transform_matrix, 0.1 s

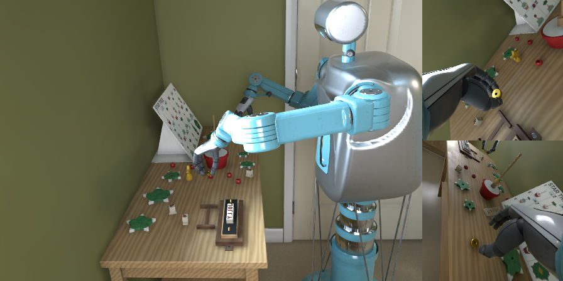R 414 -484 93, -1 0 -100, 70 71 -1, 54, tips 15 13 124, 24 81 125, 6 81 125. L 537 31 115, 0 0 -100, -96 27 0, 18, tips 15 -30 124, 24 -64 125, 6 -61 125. Base. Camera 373 1208 729, 11 -92 -38, -99 -9 -7
right matrix: -0.710 0.704 -0.006 0.414 0.704 0.710 -0.002 -0.484 0.002 -0.006 -1.000 0.093; gripper: 0.054; thumb: 0.015 0.013 0.124; index: 0.024 0.081 0.125; middle: 0.006 0.081 0.125
left matrix: -0.274 -0.962 -0.002 0.537 -0.962 0.274 0.000 0.031 0.001 0.002 -1.000 0.115; gripper: 0.018; thumb: 0.015 -0.030 0.124; index: 0.024 -0.064 0.125; middle: 0.006 -0.061 0.125
base: 0.000 0.000 0.000

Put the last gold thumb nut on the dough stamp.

right matrix: -0.709 0.705 -0.006 0.414 0.705 0.709 -0.003 -0.484 0.002 -0.006 -1.000 0.088; gripper: 0.050; thumb: 0.015 0.016 0.124; index: 0.024 0.078 0.125; middle: 0.006 0.078 0.125
left matrix: -0.274 -0.962 -0.003 0.537 -0.962 0.274 0.000 0.031 0.001 0.002 -1.000 0.115; gripper: 0.003; thumb: 0.017 -0.042 0.121; index: 0.022 -0.055 0.123; middle: 0.006 -0.057 0.123
base: 0.000 0.000 0.001
